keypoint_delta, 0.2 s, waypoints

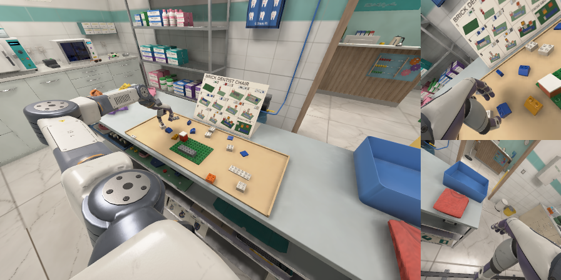R 537 210 -280, 0 100 0, 78 0 62, 96, tips 15 -12 123, 21 106 124, 4 106 125, -13 107 122, -28 104 102. L -252 436 707, 0 100 0, -54 0 -84, 44, tips 15 -17 124, 23 -76 125, 6 -76 125, -10 -40 67, -22 -39 60. Base. Head 52 39. Camera 518, 0 63 78, 100 0 0

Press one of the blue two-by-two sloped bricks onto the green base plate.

L499513501499500495501500505t500500500i500500500m500500500r500500500l500500500 B500500500
